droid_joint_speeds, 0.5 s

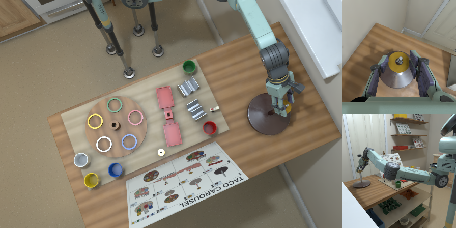R joints -51 104 79 72 100 69 -35, 966 152 181, 66 6 -75, 15 -99 6, 53. Torso joints 617. Base. Camera 849 -309 1120, -13 11 -99, 62 78 0

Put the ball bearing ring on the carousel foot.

[-0.03, -0.08, 0.06, 0.09, 0.07, -0.08, -0.06, 0.63, 0.000, 0.000, 0.000, 0.000]
